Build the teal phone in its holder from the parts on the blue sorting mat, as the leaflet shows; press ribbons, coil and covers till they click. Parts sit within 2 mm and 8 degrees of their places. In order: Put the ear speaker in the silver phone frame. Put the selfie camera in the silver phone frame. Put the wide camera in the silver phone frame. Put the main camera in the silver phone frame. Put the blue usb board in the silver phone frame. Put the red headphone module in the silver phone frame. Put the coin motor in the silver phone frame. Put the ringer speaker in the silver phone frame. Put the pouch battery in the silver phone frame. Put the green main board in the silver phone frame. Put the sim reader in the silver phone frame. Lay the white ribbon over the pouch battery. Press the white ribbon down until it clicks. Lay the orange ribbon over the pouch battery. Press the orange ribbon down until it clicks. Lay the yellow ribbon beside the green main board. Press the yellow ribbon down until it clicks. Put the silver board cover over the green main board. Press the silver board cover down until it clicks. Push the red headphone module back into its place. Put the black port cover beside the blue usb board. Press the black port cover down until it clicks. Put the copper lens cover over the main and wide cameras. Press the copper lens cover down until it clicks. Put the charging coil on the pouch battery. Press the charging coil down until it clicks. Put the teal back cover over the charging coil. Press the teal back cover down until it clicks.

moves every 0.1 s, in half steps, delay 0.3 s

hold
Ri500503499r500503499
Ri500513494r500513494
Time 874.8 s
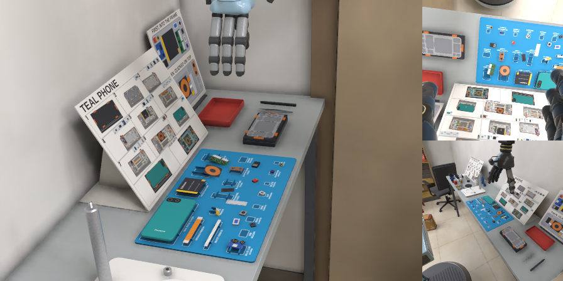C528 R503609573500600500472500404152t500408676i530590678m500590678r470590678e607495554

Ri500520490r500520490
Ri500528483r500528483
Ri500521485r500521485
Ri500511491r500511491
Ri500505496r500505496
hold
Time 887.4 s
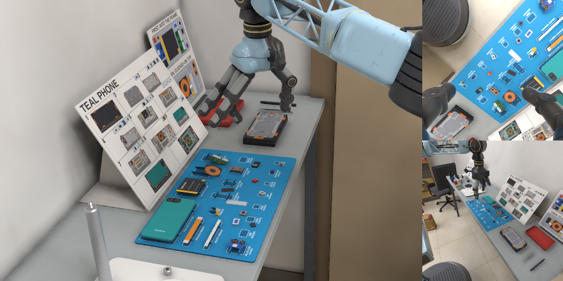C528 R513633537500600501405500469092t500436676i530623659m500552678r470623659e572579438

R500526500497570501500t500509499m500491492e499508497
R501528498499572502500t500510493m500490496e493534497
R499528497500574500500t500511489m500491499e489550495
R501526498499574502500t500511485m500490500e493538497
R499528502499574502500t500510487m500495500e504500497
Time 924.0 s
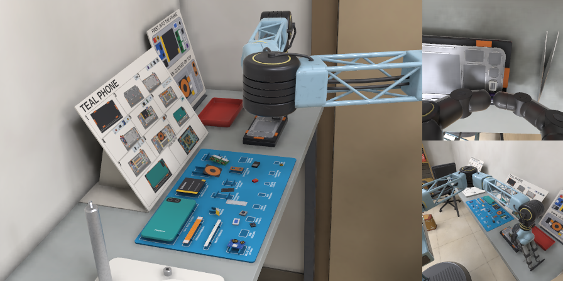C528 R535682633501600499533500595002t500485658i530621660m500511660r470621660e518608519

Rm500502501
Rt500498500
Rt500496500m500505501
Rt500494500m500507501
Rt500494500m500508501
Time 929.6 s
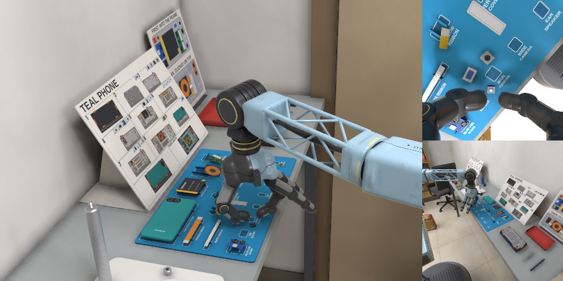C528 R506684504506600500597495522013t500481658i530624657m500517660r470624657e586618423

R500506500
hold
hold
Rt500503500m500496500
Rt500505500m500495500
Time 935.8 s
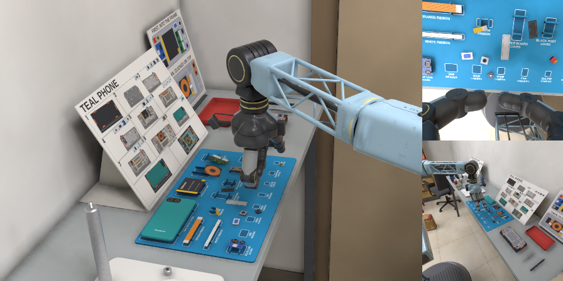C528 R509667517501600502529498596013t500481658i530619662m500517660r470625657e582606426

R500526500503460499500e506510496
R502524501502460501500e506514496
R503526499502462501500e505512498
R500526500502464501500e505514494
R500526500502468501500e506514496
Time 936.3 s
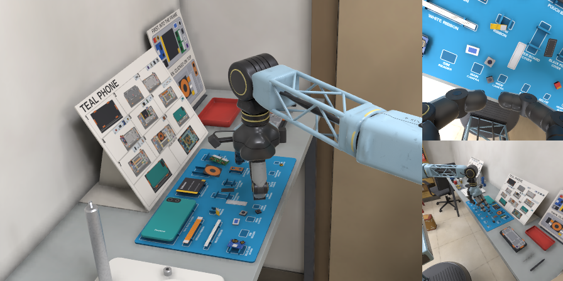C528 R510674517500600503494497600013t500481658i530619662m500517660r470625657e583609425

R500516500502480501500e501512498
R500508500500492500500
hold
hold
hold
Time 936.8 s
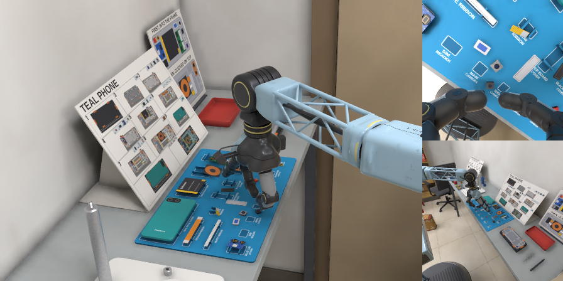C528 R510680517498600504466496594013t500481658i530619662m500517660r470625657e585612424

R503516499498504499500
R503530499497506496500
R500534500
R500524500
R500516500e504520497
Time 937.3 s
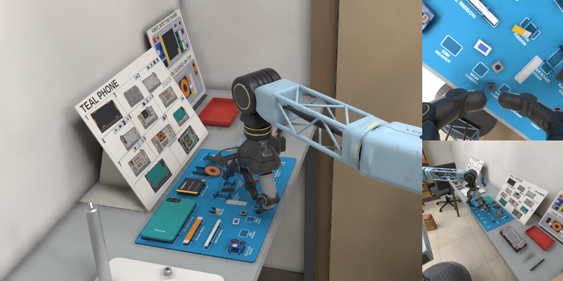C528 R510682517499600503466497594013t500481658i530619662m500517660r470625657e584612424

R500510500
R499506502
R502504501
hold
hold
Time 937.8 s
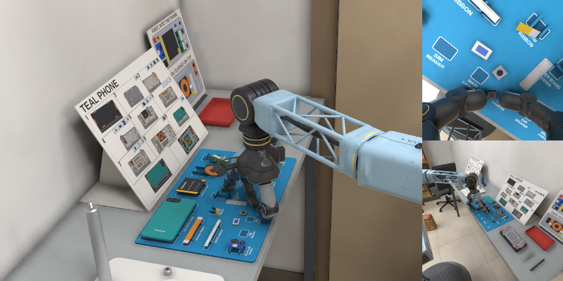C528 R510687517500600503468497595013t500481658i530619662m500517660r470625657e584616425

Rt500503500m500498500
Rt500506500m500495500
Rm500495500
Rt500505500m500495500
Rt500504500m500495500
Rt500499500i500505495m500498499r500499501
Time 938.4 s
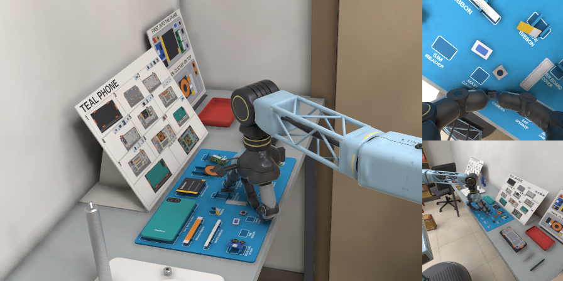C528 R510687517500600503468497595010t500483658i530619662m500516660r470625657e584616425

Rt500499499i500504496r500498502
Rr500497503
Ri500504497r500497503
Rm500500499
Rr500499500
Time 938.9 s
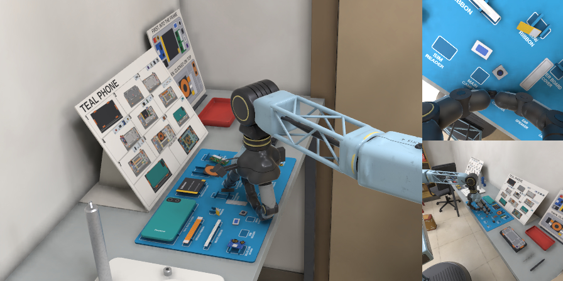C528 R510687517500600503468497595004t500485658i530618663m500512661r470624658e584616425

Rt500501499m500499499
R500494500r500501499
R499482502t500501500
R501468512500502500500
R505458531502506501500e480482510
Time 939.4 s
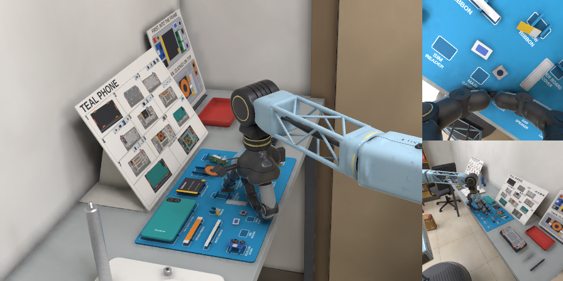C528 R510687517500600503468497595005t500484658i530621660m500513660r470618663e584616425

R510458558503510499500
R514462582503514499500
R514468600504518497500e430488540
R516474610504518497500e426498549
R515480612504518497500e423500554
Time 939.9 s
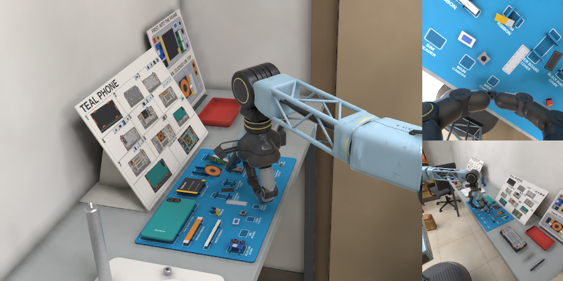C528 R511679524500600504472496596005t500485658i530621660m500513660r470619662e580612426

R517484612504518497500e422494560
R518488615504518497500e422498565
R516490614504518497500e422502571
R516494614504518497500e424502576
R516494614505518498500e427504578
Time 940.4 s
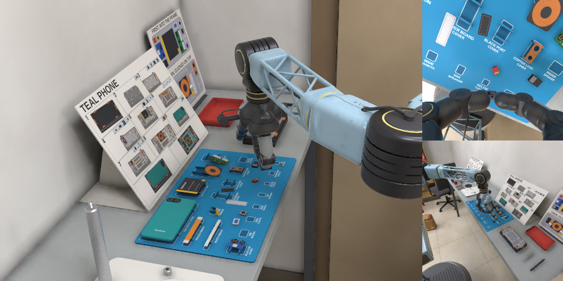C528 R515673552503600506487494599005t500485658i530621660m500513660r470619662e562609439

R517498612505518498500e432508583
R516496614505518498500e434506586
R518504615504518495500e436512591
R516498614504518497500e439504599
R519504613504518497500e444508599
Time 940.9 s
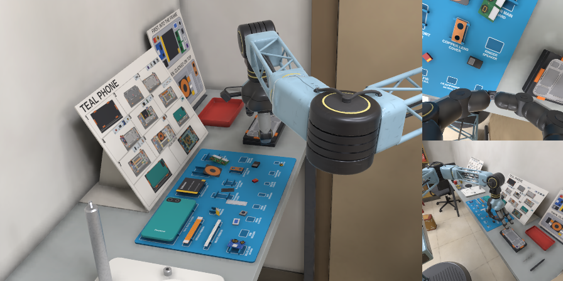C528 R520672580506600508503492600005t500485658i530621660m500513660r470619662e543609459

R517506612504518497500e450512600
R516508614504518497500t500501499e454510600
R516514614504518497500e457518604
R515512612505518498500e466514603
R516520605504518497500e471516597
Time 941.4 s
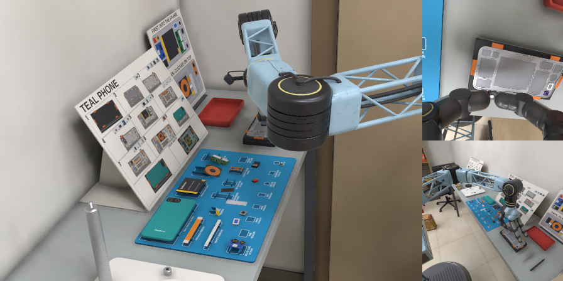C528 R524673609510599509518490598005t500485658i530621660m500513660r470619662e528610484

R512522586504514497500
R510526558
R504522529
R502512510e499514506
Re501510498
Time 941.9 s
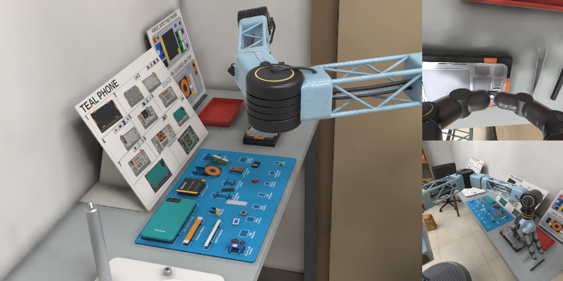C528 R528677634514599509532487594005t500485658i530621660m500513660r470619662e520613510

hold
hold
hold
hold
hold
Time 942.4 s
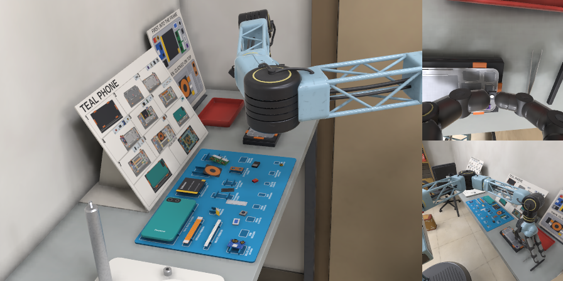C528 R528679636514599509531487594005t500485658i530621660m500513660r470619662e519615514

R498498499
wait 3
R500508500499500502500
R498514499496500503500
R498516499
R500510500
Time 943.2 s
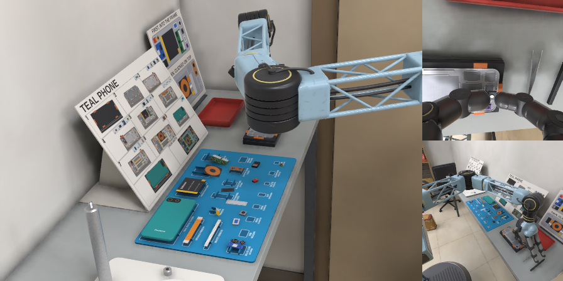C528 R528679636514599509531486594005t500485658i530621660m500513660r470619662e519615513

R501506498
hold
R498502499
R496502498
R495502497
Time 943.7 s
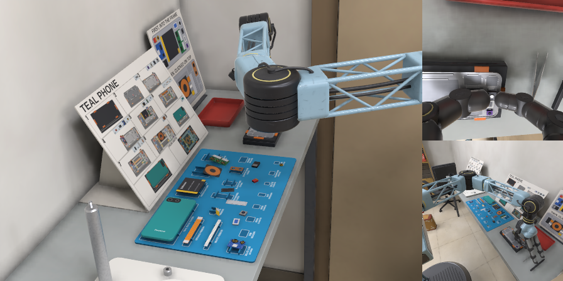C528 R528682636513599508532488594005t500485658i530621660m500513660r470619662e519615514

R496500498499500502500
R500500500495500511500
R502500501490500522500
R504500502491500520500i500501499e496470527
R505500503495500511500r500504497
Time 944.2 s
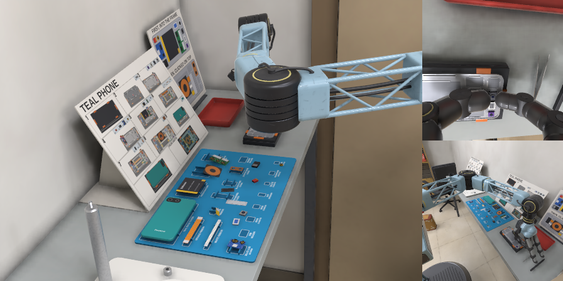C528 R527682636513599508532488594005t500485657i530621660m500513660r470619662e519615514

R504502502t500499500i500502498m500499499r500504496
Rt500497500i500504496m500502500r500504496
Rt500496500m500504500r500503497
Ri500505496
Ri500503497
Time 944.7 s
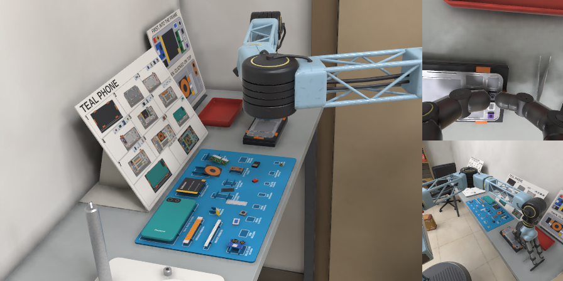C528 R527682636501600503532497595005t500485658i530620661m500513660r470621660e518610518

Ri500505496m500503501
hold
hold
hold
Rm500501501
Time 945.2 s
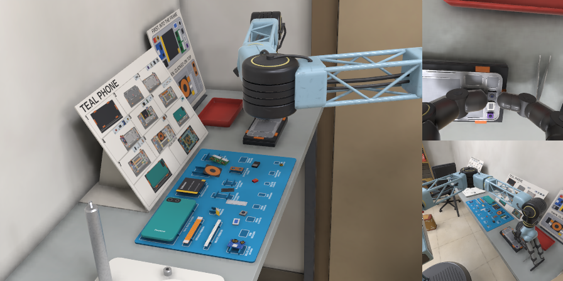C528 R527682636501600503532497595011t500481657i530623659m500516659r470624657e518610518

R500498500t500498500m500501500
R499486497t500498501
R497470488
R492462461499502502500e507482463
R485464429e514482429
R480472406500504500500e521488410
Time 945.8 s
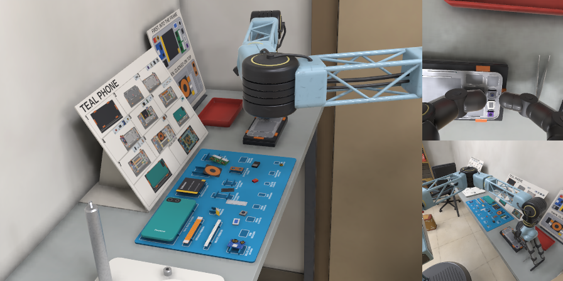C528 R527681636501600503532497595015t500480658i530625657m500518660r470624657e518609518

R477478396498504499500e527490398
R478484394498506499500e532492396
R477488391e537496400
R477490391497504501500e541496396
R477494391497504501500e546496400
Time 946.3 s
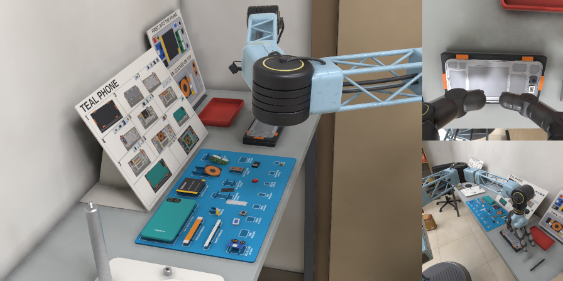C528 R523673616501600502535498594016t500479658i530625657m500519660r470624657e522605500

R477496391497506501500e549496406
R477496391e553500408
R477496391498504499500e557502408
R477500391498504499500e560504411
R477502391497506501500e562504417
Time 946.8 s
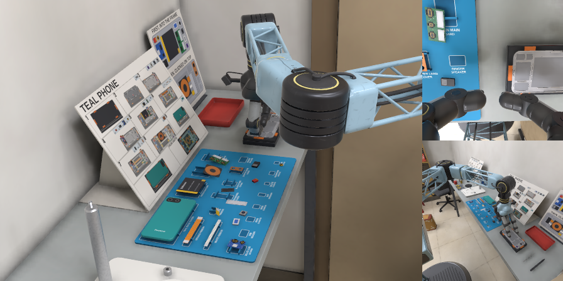C528 R517671588500600502540498592016t500479658i530625657m500519660r470624657e533605474

R477502391e565500425
R477504391497504501500e565504429
R477502391497504501500e565506434
R476502393497504501500e565502438
R478510392497504501500e569502440
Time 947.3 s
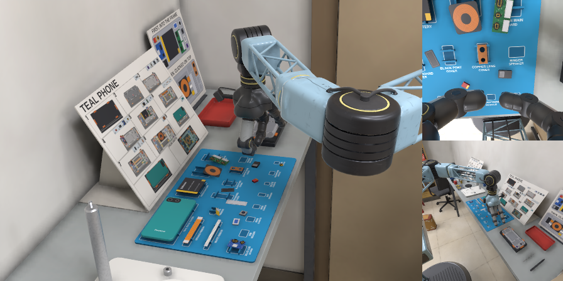C528 R511672561500600501543499590016t500479658i530625657m500519660r470624657e548606452

R475512390497504501500e570504442
R476512393497504501500e564508451
R477520400497504501500e557514459
R481524409499504502500e556512462
R488530432e536516475
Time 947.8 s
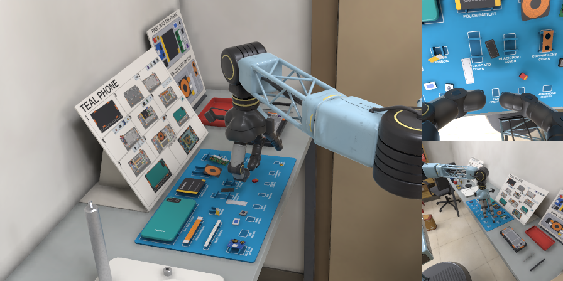C528 R505673533500600501547499588016t500479658i530625657m500519660r470624657e566607436

R491522458e521512488
R496518485498500499500
hold
hold
hold
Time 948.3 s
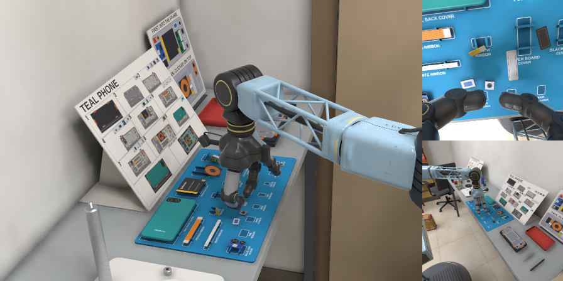C528 R501679516500600501549500587016t500479658i530625657m500519660r470624657e577611428

R500500500
R500510500
R500526500498500499500
R500534500496500498500
R499530502e494516504
R500520500
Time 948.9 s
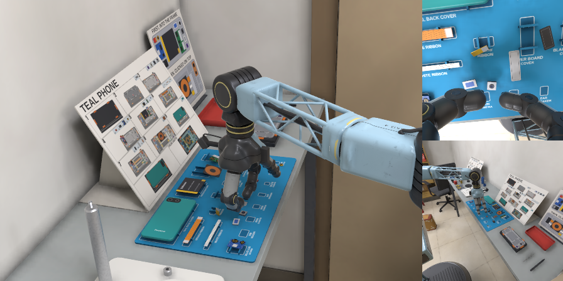C528 R501680516500600500549500587016t500479658i530625657m500519660r470624657e577612428

R500514500
R500508500
hold
hold
Rt500502500m500498500
